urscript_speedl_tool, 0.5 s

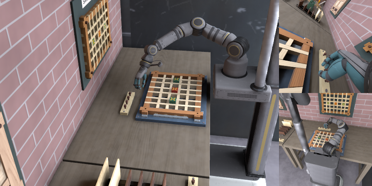R -14 993 1618, 2 100 -5, -68 -3 -73, 15, tips 13 26 104, 18 53 104, 3 55 105. Base. Camera 1072, -1 54 84, 100 2 0

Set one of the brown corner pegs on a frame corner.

speedl(in_tool([-0.088, 0.037, 0.048, 0.04, -0.05, 0.28]), a=5)
rq_move(190)
set_thumb([0.000, 0.000, 0.000])
set_index([0.000, 0.000, 0.000])
set_middle([0.000, 0.000, 0.000])
set_base([0.000, 0.000, 0.000])
